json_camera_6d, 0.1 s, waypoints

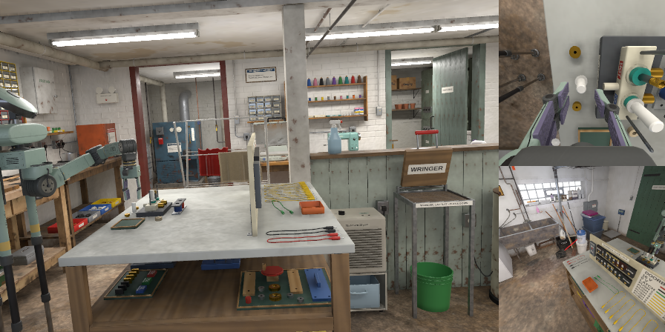R -575 146 1923, 7 99 14, 100 -6 -4, 45. Base. Camera 1316, -6 -99 -13
{"arm": {"position": [-0.575, 0.146, 1.923], "rotation": [0.030, -0.142, 0.989, 0.997, -0.061, -0.039], "gripper": 0.045}, "base": [0.000, 0.000, 0.000]}

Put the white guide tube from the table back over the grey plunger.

{"arm": {"position": [-0.576, 0.156, 1.924], "rotation": [0.025, -0.132, 0.991, 0.998, -0.056, -0.033], "gripper": 0.045}, "base": [0.000, 0.000, 0.000]}
